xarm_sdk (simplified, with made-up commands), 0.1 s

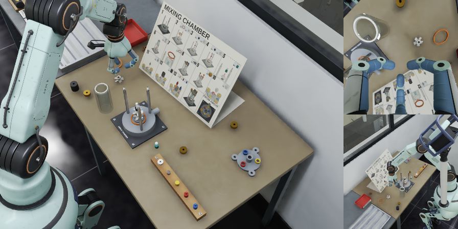R 410 267 147, -1 -1 -100, 88 47 -1, 28, tips 0 -22 133, 19 11 133, -19 11 132. Base. Camera -9 -684 1235, 33 49 -81, 82 -57 -1
arm.set_servo_cartesian([410.0, 266.8, 147.2, -179.3, 0.2, 117.9])
arm.set_gripper_position(168)
arm.move_thumb(0.0, -21.7, 132.9)
arm.move_index(19.2, 11.5, 132.8)
arm.move_middle(-19.3, 10.6, 132.3)
base.move(0.0, 0.0, 0.0)

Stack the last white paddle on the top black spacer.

arm.set_servo_cartesian([420.3, 311.1, 102.2, -179.8, -0.1, 117.8])
arm.move_thumb(0.0, -21.7, 132.8)
arm.move_index(19.4, 11.5, 132.7)
arm.move_middle(-19.5, 10.6, 132.2)
base.move(-0.1, -0.2, 0.0)
